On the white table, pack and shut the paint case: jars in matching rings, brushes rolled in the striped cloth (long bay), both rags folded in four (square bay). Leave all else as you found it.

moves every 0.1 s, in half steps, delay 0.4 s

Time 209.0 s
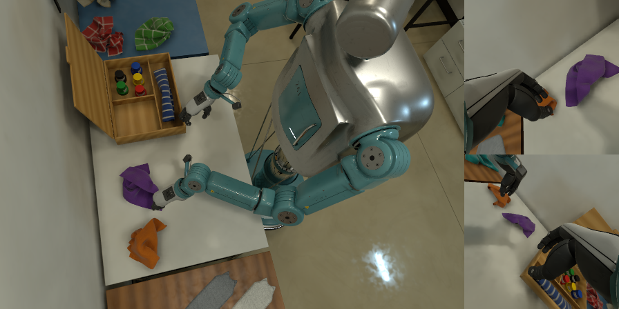C567 R501759390500600500409500458044t515517624i521576625m504577625e538723471 L474781321500600501588499548021t515471624i521435626m504436625e564728313

L500500500
hold
hold
R500504500 L500506500
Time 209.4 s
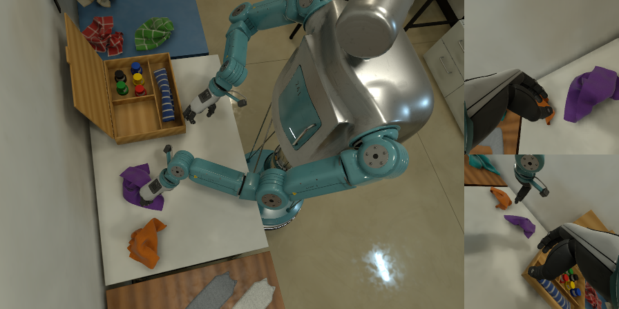C567 R503756389500600500409500459044t515517624i521576625m504577625e538723471 L466780324500600500581500558021t515471624i521435626m504436625e557722318

R500514500e512528492 L500516500e503520508
R500530500e520554488 L500530500e504542512
R500546500e522568487 L500546500e506556513
R500554500e524570488 L500554500e503556514
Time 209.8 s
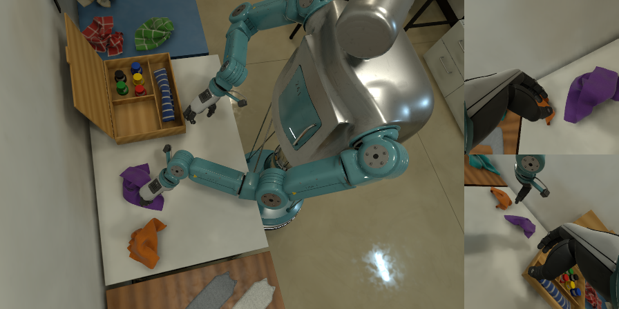C567 R503756389500600499409500458044t515517624i521576625m504577625e538723471 L466780324500600500581500558021t515471624i521435626m504436625e557722318

R500554500e520566488 L499554502e503554514
R500548500e514560491 L500548500e503552510
R500542500500500500500e510556491 L500544500e502552507
R500544500e510556491 L500544500e502552507
